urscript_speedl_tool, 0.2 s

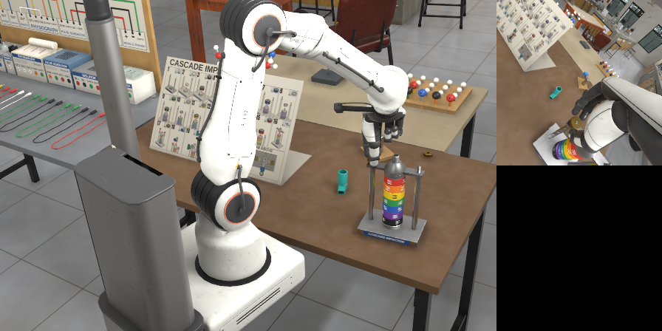R 274 849 1410, 1 100 0, 12 0 99, 30, tips 21 41 176, 34 92 178, 8 92 178, -14 56 90, -30 56 82. Base. Camera 1083, -4 52 85, 100 7 0

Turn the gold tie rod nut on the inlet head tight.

speedl(in_tool([0.001, 0.003, 0.000, 0.00, -0.01, -1.70]), a=5)
rq_move(198)
set_thumb([0.000, 0.000, 0.000])
set_index([0.000, 0.000, 0.000])
set_middle([0.000, 0.000, 0.000])
set_ring([-0.001, 0.003, 0.009])
set_little([-0.002, 0.000, 0.008])
set_base([0.000, 0.000, 0.00])
